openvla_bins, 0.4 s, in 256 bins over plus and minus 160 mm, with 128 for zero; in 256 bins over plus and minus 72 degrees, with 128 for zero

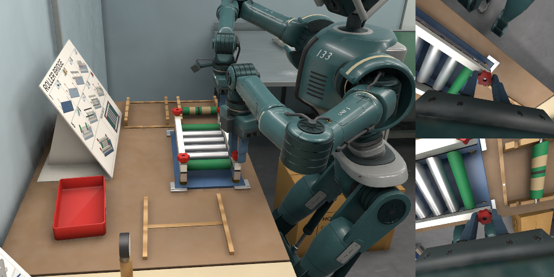R 44 -91 1410, -3 89 46, -13 -45 88, 31. L 75 41 1153, -2 89 46, 50 40 -77, 30. Base. Camera 647, 3 -89 -45

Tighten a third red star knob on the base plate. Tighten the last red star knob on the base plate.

128 128 128 126 199 164 62 128 128 128 127 200 165 61 128 128 128
